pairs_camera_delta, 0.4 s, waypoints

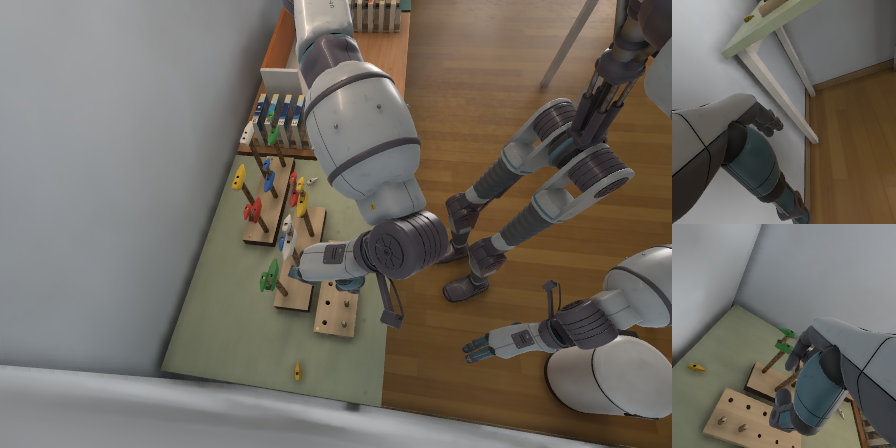R -16 117 657, 1 43 90, -97 -20 11, 18, tips 24 31 133, 26 86 135, 9 55 93. L 425 325 896, 8 46 89, 96 -28 6, 119, tips 21 14 152, 30 -130 154, 6 -130 154. Base. Camera 1627, -8 -46 -89

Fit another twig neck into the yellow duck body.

R: position x=+27 y=+76 z=+61 rotation rx=-1.1 ry=-0.4 rz=-0.2 grip=+1 thumb thumb_x=+0 thumb_y=+0 thumb_z=+0 index index_x=+0 index_y=+0 index_z=+0 middle middle_x=+0 middle_y=+0 middle_z=-1 | L: position x=+0 y=-1 z=+0 rotation rx=+0.0 ry=-0.1 rz=+0.1 thumb thumb_x=+0 thumb_y=+0 thumb_z=+0 index index_x=+0 index_y=+0 index_z=+0 middle middle_x=+0 middle_y=+0 middle_z=+0 | base forward=+0 left=+0 turn_left=+0.0
